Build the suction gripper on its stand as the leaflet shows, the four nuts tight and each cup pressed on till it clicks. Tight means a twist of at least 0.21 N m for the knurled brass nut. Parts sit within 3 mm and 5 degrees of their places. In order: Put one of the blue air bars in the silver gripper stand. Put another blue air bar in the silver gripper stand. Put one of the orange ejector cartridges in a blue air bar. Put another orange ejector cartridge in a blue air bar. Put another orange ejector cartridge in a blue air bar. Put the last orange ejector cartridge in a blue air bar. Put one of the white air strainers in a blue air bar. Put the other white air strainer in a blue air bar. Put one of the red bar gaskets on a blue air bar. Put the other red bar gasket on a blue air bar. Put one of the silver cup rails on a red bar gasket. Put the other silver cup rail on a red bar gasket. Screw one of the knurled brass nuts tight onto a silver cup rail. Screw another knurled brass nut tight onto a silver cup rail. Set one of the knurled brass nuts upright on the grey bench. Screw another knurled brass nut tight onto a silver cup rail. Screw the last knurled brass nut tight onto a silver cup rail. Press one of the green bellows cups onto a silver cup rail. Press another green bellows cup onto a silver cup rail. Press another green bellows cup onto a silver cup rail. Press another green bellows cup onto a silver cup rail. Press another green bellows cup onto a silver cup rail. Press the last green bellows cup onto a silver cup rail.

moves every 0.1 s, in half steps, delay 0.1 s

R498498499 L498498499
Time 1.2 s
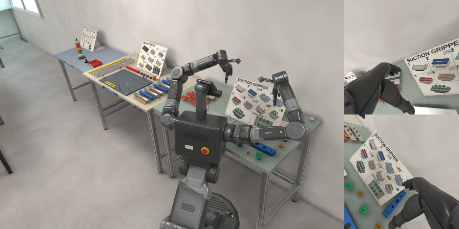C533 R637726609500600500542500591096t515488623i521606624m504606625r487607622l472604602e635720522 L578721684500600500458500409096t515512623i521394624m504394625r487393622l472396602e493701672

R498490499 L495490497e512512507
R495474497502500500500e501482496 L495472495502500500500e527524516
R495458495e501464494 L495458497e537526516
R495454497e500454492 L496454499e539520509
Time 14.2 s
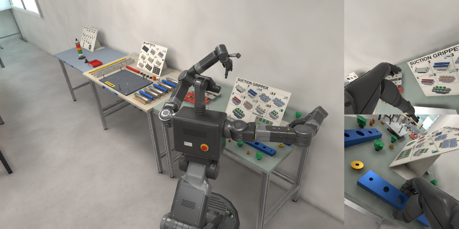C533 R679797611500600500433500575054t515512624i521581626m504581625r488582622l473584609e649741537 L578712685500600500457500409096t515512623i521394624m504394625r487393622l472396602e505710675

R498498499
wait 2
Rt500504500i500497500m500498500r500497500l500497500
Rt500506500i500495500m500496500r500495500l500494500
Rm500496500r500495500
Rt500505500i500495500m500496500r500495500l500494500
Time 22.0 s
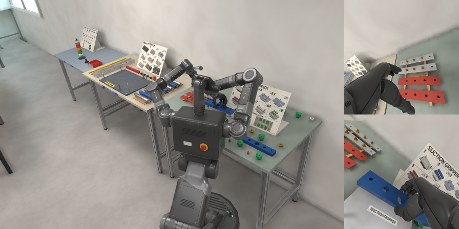C533 R558769673500600500574500567038t515522624i521574626m504575625r488575622l473571609e602691617 L521754744500600500466500406096t515512623i521394624m504394625r487393622l472396602e446733686

R501498498e499502502
Re499502502
hold
hold
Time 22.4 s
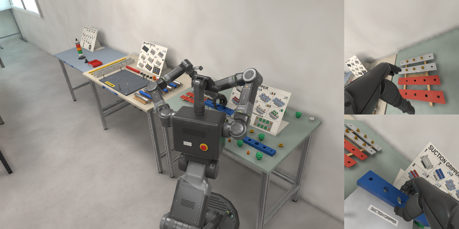C533 R558770673500600500574500567038t515522624i521574626m504575625r488575622l473571609e602691617 L521754744500600500466500406096t515512623i521394624m504394625r487393622l472396602e446733686

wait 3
L503496495
R505494495 L505496495
hold
hold
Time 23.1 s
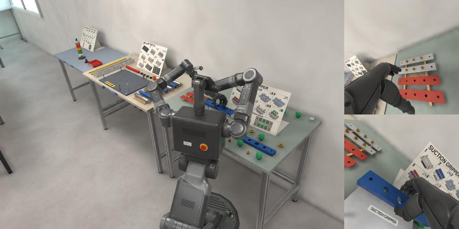C533 R558770673500600500574500567038t515522624i521574626m504575625r488575622l473571609e602691617 L521754743500600500465500406096t515512623i521394624m504394625r487393622l472396602e447733687

hold
Rt504539484
R500494498500502502500
R500496498
R501500498
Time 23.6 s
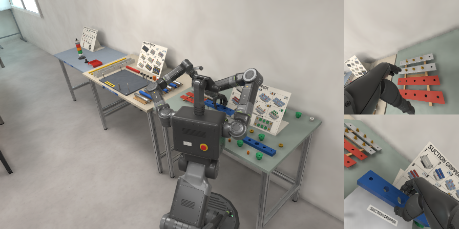C533 R558770673500600500575500567038t515522624i521574626m504575625r488575622l473571609e602691617 L522754743500600500466500406096t515512623i521394624m504394625r487393622l472396602e447733687

R501504498
R501506498
R501506498
R501504496
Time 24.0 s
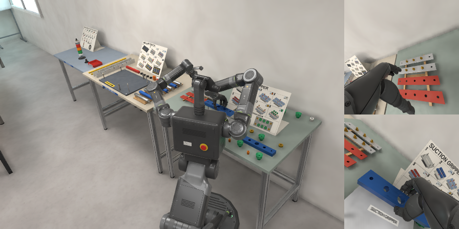C533 R558771673499600500575501566038t516522624i521574626m504574625r488574622l473571609e603692618 L522754743500600500466500406096t515512623i521394624m504394625r487393622l472396602e447733687

R501504496
R500504498
R500502498
hold
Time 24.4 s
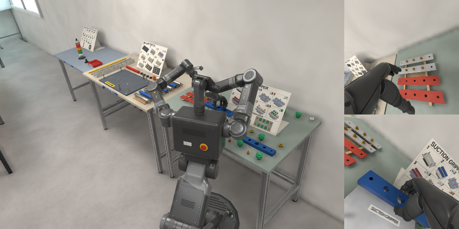C533 R558773673499600500575500566038t516522624i521574626m504574625r488574621l473571609e602693619 L522754743500600500466500406096t515512623i521394624m504394625r487393622l472396602e447733687

hold
R501496496502500501500
R501492496505498503500
R503488495505496505500
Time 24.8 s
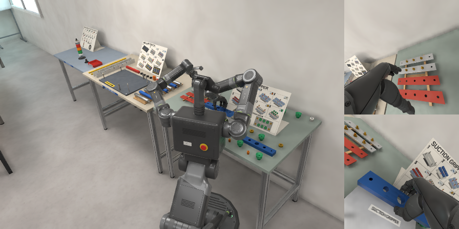C533 R558774673499600500575500566038t516522624i521574626m504574625r488574621l473571609e602693619 L521754743500600500466500406096t515512623i521394624m504394625r487393622l472396602e447733687

hold
R503492497502498501500
R504496499502498500500
R504496499502496500500
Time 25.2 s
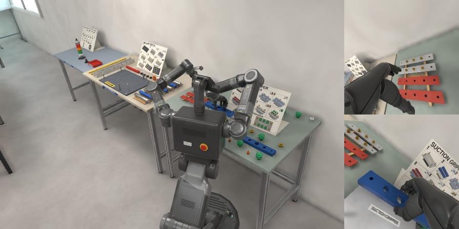C533 R559773673498600502573500568038t516522624i521574626m504574625r488574621l473571609e604693618 L522754743500600500466500406096t515512623i521394624m504394625r487393622l472396602e447733687

R502496500
hold
R500496498500502502500t501539485m501488496
R497496497500504500500
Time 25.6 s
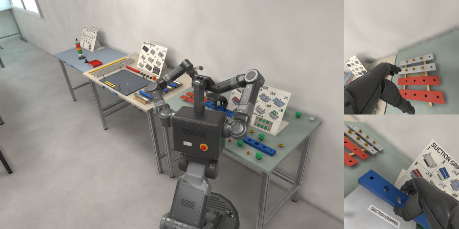C533 R559773673498600503572500569038t517522624i521574626m504574625r488574621l473571609e605693618 L522754743500600500466500406096t515512623i521394624m504394625r487393622l472396602e447733687

R497496495500504500500
R496496493500504500500
hold
R501496494
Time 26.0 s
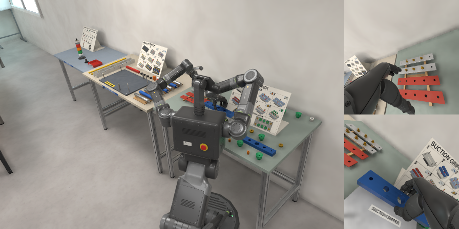C533 R558774673498600503574500567038t516522624i522574626m505575625r488575622l473571609e604693618 L522754744500600500466500406096t515512623i521394624m504394625r487393622l472396602e447733687

R501496496
R501498498500498500500
hold
R501496498500498500500
hold
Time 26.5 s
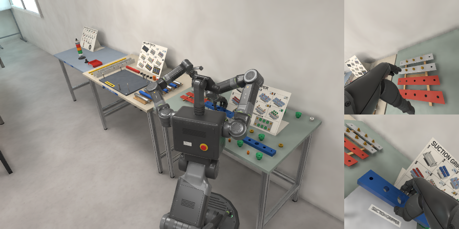C533 R558774673498600502574500567038t516522624i521574626m505575625r488575622l473571609e604694619 L521754743500600500466500406096t515512623i521394624m504394625r487393622l472396602e447733687

hold
hold
R501492498498500499500
R501492498495500497500
R500494498e490498502
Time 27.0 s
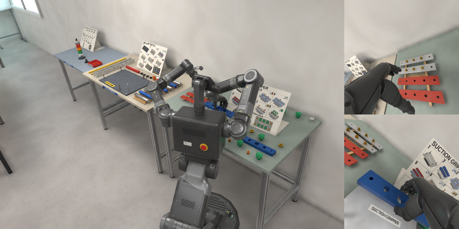C533 R559774673498600501574500568038t516522624i521574626m505575625r488575622l473571609e604694619 L522754743500600500466500406096t515512623i521394624m504394625r487393622l472396602e447733687

R500500498e492498502
R501502498
R501504498
R501506496
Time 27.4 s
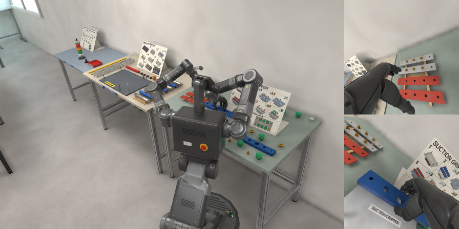C533 R559775673499600500574501568038t516522624i521574626m505575625r488575622l473571609e603693619 L521754743500600500466500406096t515512623i521394624m504394625r487393622l472396602e447733687

R501508496
R501506498
R501506498
R500506498
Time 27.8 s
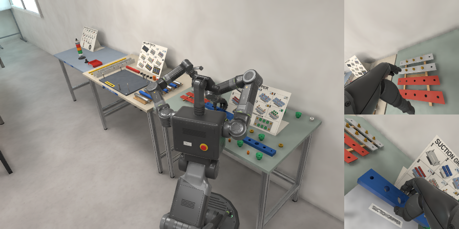C533 R559778673499600500574501568038t516522624i521574626m505575625r488575622l473571609e603695620 L522754743500600500466500406096t515512623i521394624m504394625r487393622l472396602e447733687

R499508496
R501510496
R501494498500500500500
hold
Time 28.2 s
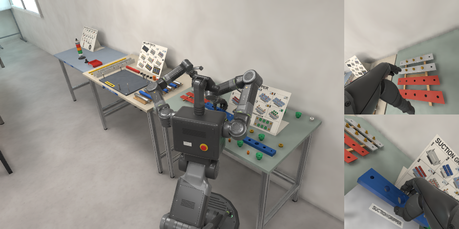C533 R559778673499600501574500568038t516522624i521574625m505574625r488575622l473571609e603695621 L521754743500600500466500406096t515512623i521394624m504394625r487393622l472396602e447733687

hold
hold
hold
hold
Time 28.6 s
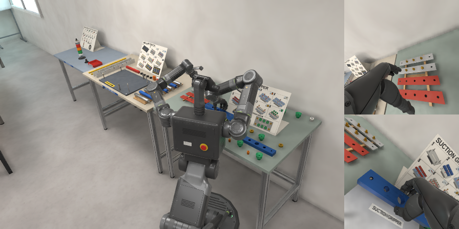C533 R559779673499600500574501568038t516521624i521574625m505574625r488574621l473571609e603695621 L522754743500600500466500406096t515512623i521394624m504394625r487393622l472396602e447733687

hold
R500496498500500498500
R500498498
R499502496
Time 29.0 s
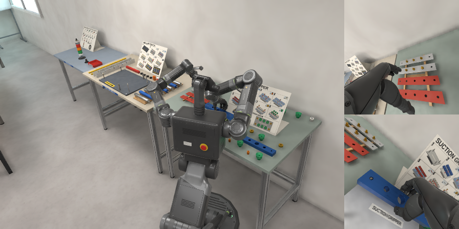C533 R559779673500600500574500568038t516521624i521574625m505574625r488574621l473571609e602695621 L522754743500600500466500406096t515512623i521394624m504394625r487393622l472396602e447733687

R501504496
R501506496
R501506498
R500506498
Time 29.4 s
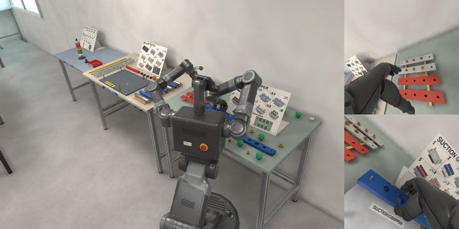C533 R559781673500600500574500568038t516521624i521574625m505574625r488574621l473571609e602696621 L522754743500600500466500406096t515512623i521394624m504394625r487393622l472396602e447733687

R500506498
R501506496
R501506496
R501506498
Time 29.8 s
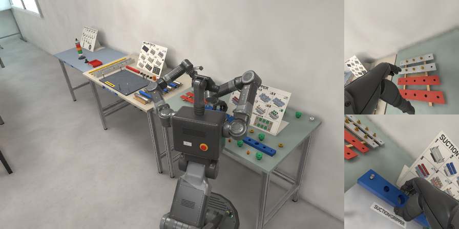C533 R559783673500600500574500567038t516521624i521574625m505574625r488574621l473571609e602697623 L522754743500600500466500406096t515512623i521394624m504394625r487393622l472396602e447733687

R501506498
R501506498
hold
hold
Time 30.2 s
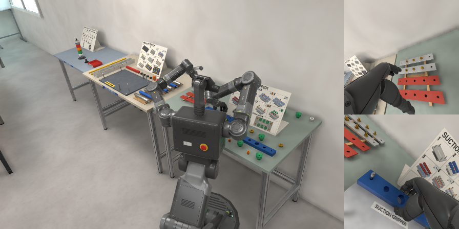C533 R559785673500600500574500568038t515521624i521574625m505574625r488574621l473571609e602699624 L522754743500600500466500406096t515512623i521394624m504394625r487393622l472396602e447733687

R500492498t502534488i498479494m499489496r501496500
Rt501515497i499491499m500495499r500498500
R501492498500500500500t500499500i501500500m501500500r500501500
R501492496t500499500i501501500m501501500l500501500
R501486496t500499500i501502500m500502500r500502500l500503500
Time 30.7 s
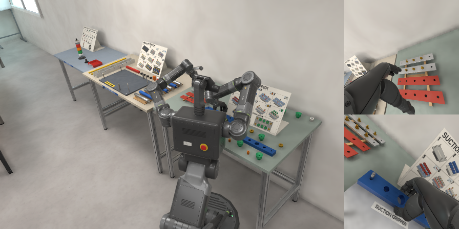C533 R559785673500600500574500568040t516520625i521575626m505575625r488575622l473571609e602699624 L522754743500600500466500406096t515512623i521394624m504394625r487393622l472396602e447733687

R501480496t500499500i500502500m500503500r500503500l500504500
R501460498t500496500i500504500m500505500r500505500l500506500
R501438498t500491500i500508500m500508500r500508500l500510500e502468475
R500412498t500493500i500505500m499505500r500505500l500509500
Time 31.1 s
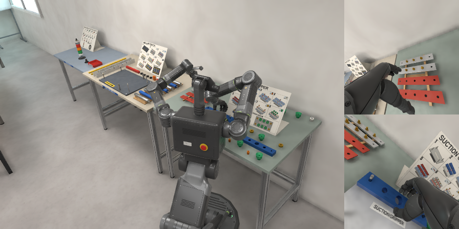C533 R559781673500600500574500568045t516518625i522578626m505578625r488578622l473575609e602697622 L521754743500600500466500406096t515512623i521394624m504394625r487393622l472396602e447733687

R501396498t500496500i499501500m499501500r500502500l500505500
R501400498t499500500r500499500l500502500
R501416498
R500452498m500499500
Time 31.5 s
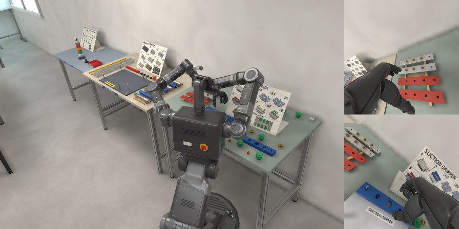C533 R559761673500600500574500568056t515511625i521582626m504582625r488583622l473583609e604689614 L521754743500600500466500406096t515512623i521394624m504394625r487393622l472396602e447733687

R500480498t500501500
hold
hold
B499500500
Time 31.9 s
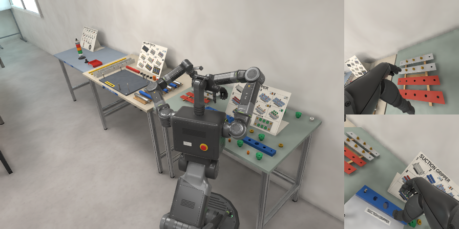C533 R558755673500600500574500568054t515512625i521581626m504582625r488582622l473584609e604687612 L522754743500600500466500406096t515512623i521394624m504394625r487393622l472396602e447733687

B493502499
R501498496 B482507497
B468512494
B456516493
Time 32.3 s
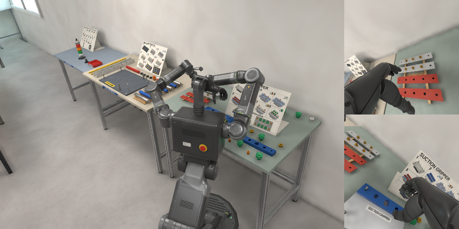C533 R557756670499600499574501567054t515512625i521581626m504582625r488582622l473584609e601687610 L520755741499600499465499406096t515512623i521394624m504394625r487393622l472396602e445733684

B447519492
B442521491
B440522490
B442521490
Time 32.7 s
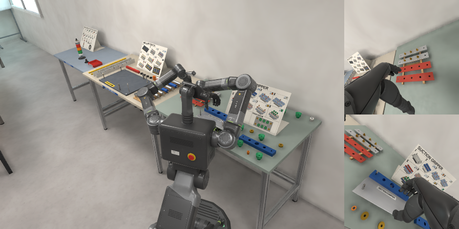C533 R541755651500600500576500565054t515512625i521581626m504582625r488582622l473584609e587687592 L506754722500600500463500407096t515512623i521394624m504394625r487393622l472396602e431733670

B448519491
B456516493
B468512495
B480507497
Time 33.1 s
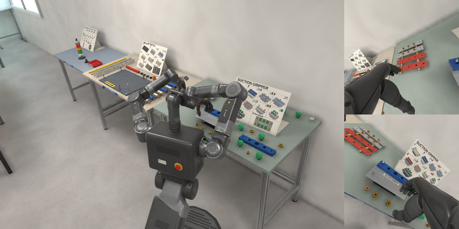C533 R526755635500600500577500563054t515512625i521581626m504582625r488582622l473584609e570687574 L493754707500600500461500408096t515512623i521394624m504394625r487393622l472396602e418733656

hold
hold
hold
hold
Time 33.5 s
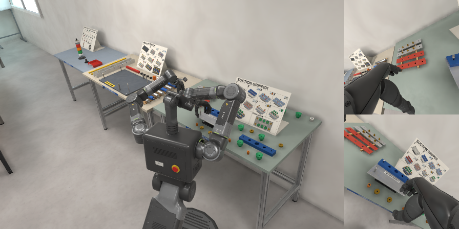C533 R525756633500600500578500563054t515512625i521581626m504582625r488582622l473584609e567687570 L493754705500600500460500408096t515512623i521394624m504394625r487393622l472396602e414733653

hold
hold
hold
hold
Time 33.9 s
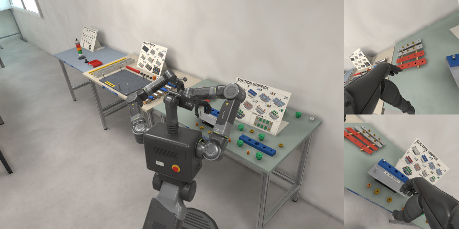C533 R525755633500600500577500563054t515512625i521581626m504582625r488582622l473584609e567687570 L492754705500600500460500408096t515512623i521394624m504394625r487393622l472396602e414733653

hold
hold
R518488488
R538482477
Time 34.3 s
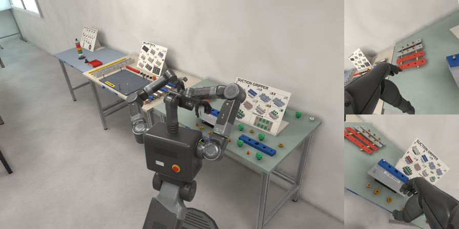C533 R525756633500600500577500563054t515512625i521581626m504582625r488582622l473584609e567687570 L492754705500600500460500408096t515512623i521394624m504394625r487393622l472396602e414733653

R569498463
R594522453500498500500
R607538448e583526433
R610542445e582530423
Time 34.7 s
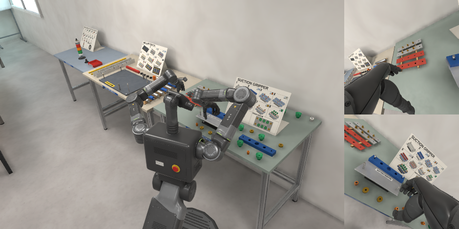C533 R540757625500600500577500564054t515512625i521581626m504582625r488582622l473584609e578689561 L492754705500600500460500408096t515512623i521394624m504394625r487393622l472396602e414733653

R608542443500498500500e579540417
R608544443e578550412
R610544445500498500500e572558405
R608544445e563562401
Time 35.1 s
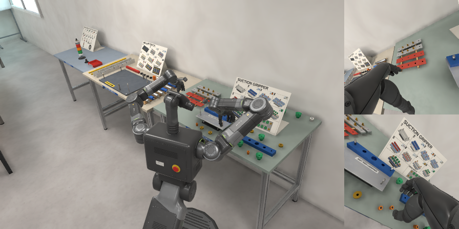C533 R563766614500600500576500565054t515512625i521581626m504582625r488582622l473584609e595697544 L492754705500600500460500408096t515512623i521394624m504394625r487393622l472396602e414733653

R608544445e553568397
R608544445500498500500e547588394
R608544445e538602392
R607544448500498498500e524600395
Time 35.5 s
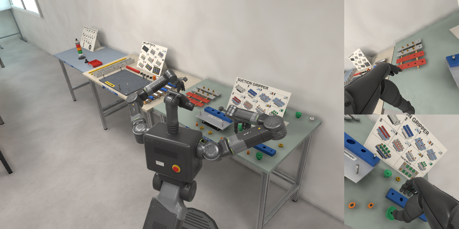C533 R586776603499600500575501566054t515512625i521581626m504582625r488582622l473584609e607712522 L492754705500600500460500408096t515512623i521394624m504394625r487393622l472396602e414733653

R594538453
R579534459
R557532470
R539530481
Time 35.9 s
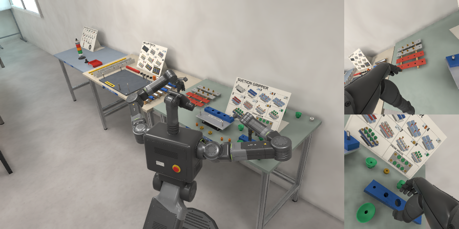C533 R605784594500600500575501566054t515512625i521581626m504582625r488582622l473584609e610729503 L493754705500600500460500408096t515512623i521394624m504394625r487393622l472396602e414733653

R518522490
R505516497
R498510499
hold
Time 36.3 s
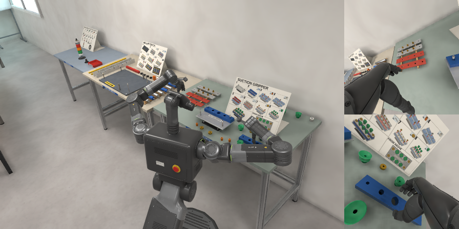C533 R609789593500600500575501566054t515512625i521581626m504582625r488582622l473584609e609733499 L493754705500600500460500408096t515512623i521394624m504394625r487393622l472396602e414733653

R498500499
hold
hold
R498498500
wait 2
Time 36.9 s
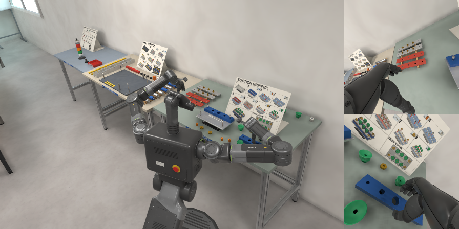C533 R609790593500600500575500566054t515512625i521581626m504582625r488582622l473584609e609733499 L493754705500600500460500408096t515512623i521394624m504394625r487393622l472396602e414733653

hold
hold
R496498499
hold
R496498501
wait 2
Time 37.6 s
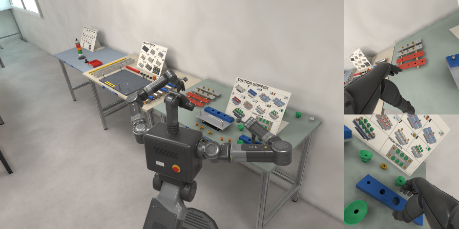C533 R608790593500600500575500566054t515512625i521581626m504582625r488582622l473584609e609733499 L493754705500600500460500408096t515512623i521394624m504394625r487393622l472396602e414733653

hold
R498500499
R498506500502500500500
R498514500
R498520500
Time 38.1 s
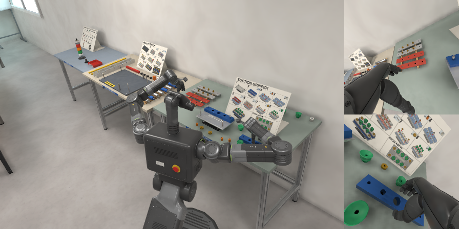C533 R608791593500600500575500566054t515512625i521581626m504582625r488582622l473584609e609733500 L493754705500600500460500408096t515512623i521394624m504394625r487393622l472396602e414733653

R498524499
R498524499
R498518499
R498510499
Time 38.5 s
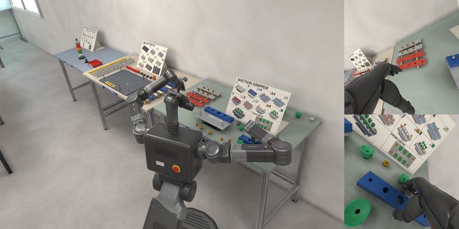C533 R608796593500600500575500566054t515512625i521581626m504582625r488582622l473584609e610734500 L493754705500600500460500408096t515512623i521394624m504394625r487393622l472396602e414733653

hold
hold
hold
Rt500505500i500495500m500495500r500495500l500495500
hold
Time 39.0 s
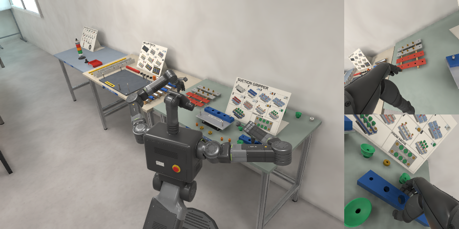C533 R608797593500600500575500566054t515512625i521581626m504581625r488582622l473584609e610734501 L493754705500600500460500408096t515512623i521394624m504394625r487393622l472396602e414733653

Ri500495500m500495500r500495500l500495500
Rt500504500i500494500m500495500r500495500l500495500
Rt500504500i500494500m500495500r500495500l500495500
Rt500504500i500499500m499500500r500495500l500495500
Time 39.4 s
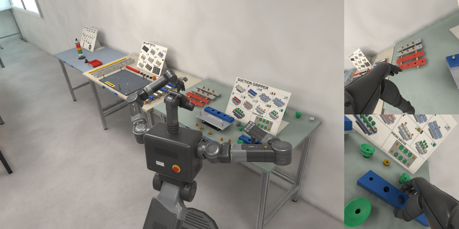C533 R608797593500600501575500566043t515518625i521575626m504576625r488576622l473577609e610734501 L493754705500600500460500408096t515512623i521394624m504394625r487393622l472396602e414733653

Rt500507499i500495499m500498500r500494500l500494500
R498498499t502523494i500487497m500495498r500497499
Rt504537487i500478494m501489497r500494499
Rt504541484i500476493m500489496r500493498
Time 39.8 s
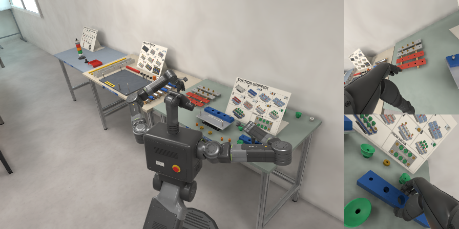C533 R608798593500600500575500566038t515520624i521573626m504574625r488574622l473571609e610734501 L493754705500600500460500408096t515512623i521394624m504394625r487393622l472396602e414733653

Rt504541484i499475493m500488497r500494498l500499500
Rr500493498l500498500
hold
Rr501494499
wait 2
R500466500500500500500
R500434500
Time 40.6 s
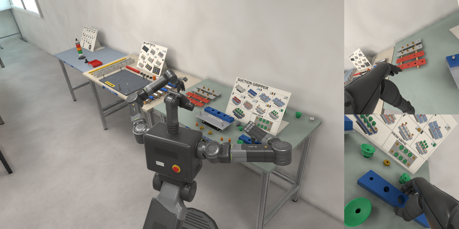C533 R608797593500600500575500567038t515521624i520573626m503574625r488574622l473569609e610734501 L493754705500600500460500408096t515512623i521394624m504394625r487393622l472396602e414733653

R499400502
R493384504
R479380517
R463394536
